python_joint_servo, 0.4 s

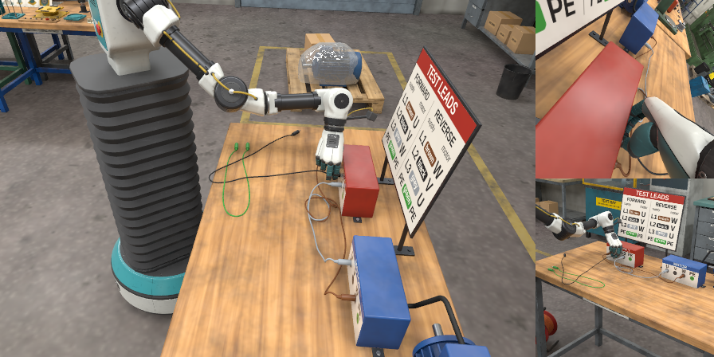R joints 29 40 54 10 -99 108, 379 -637 55, 13 15 -98, -66 -73 -20, 6, tips 10 37 123, 23 59 126, 6 58 126, -10 42 56, -22 42 51. Torso joints 442. Base. Camera -311 -1366 780, 42 67 -61, 86 -51 2
arm.servo_j([0.507, 0.702, 0.947, 0.178, -1.724, 1.884])
arm.gripper.move(0.006)
arm.move_thumb(0.010, 0.037, 0.123)
arm.move_index(0.023, 0.059, 0.126)
arm.move_middle(0.006, 0.058, 0.126)
arm.move_ring(-0.010, 0.042, 0.056)
arm.move_little(-0.022, 0.042, 0.051)
torso.move(0.442)
base.move(0.000, 0.000, 0.000)

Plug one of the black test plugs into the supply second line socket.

arm.servo_j([0.433, 0.723, 1.045, 0.219, -1.726, 1.869])
arm.gripper.move(0.000)
arm.move_thumb(0.017, 0.054, 0.118)
arm.move_index(0.022, 0.050, 0.122)
arm.move_middle(0.006, 0.048, 0.121)
base.move(0.000, 0.000, 0.001)
